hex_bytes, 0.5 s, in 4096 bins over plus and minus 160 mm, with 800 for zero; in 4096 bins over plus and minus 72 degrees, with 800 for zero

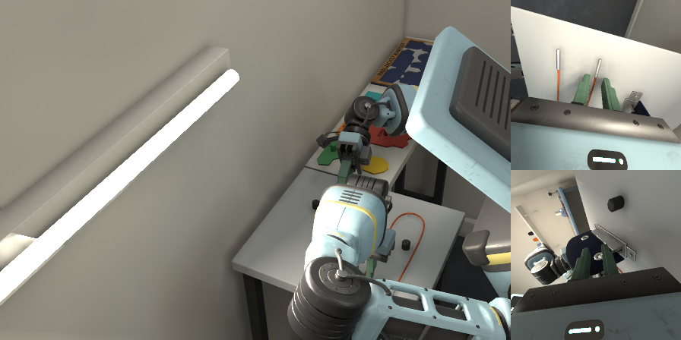R 118 903 1035, -33 37 -87, 19 93 32, 22. L 136 944 823, -1 100 0, -87 -1 50, 22. Base. Camera 969, -5 63 78, 100 9 0

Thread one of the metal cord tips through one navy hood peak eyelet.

800800800800800800CDC8038018B1801800813CC6800800800
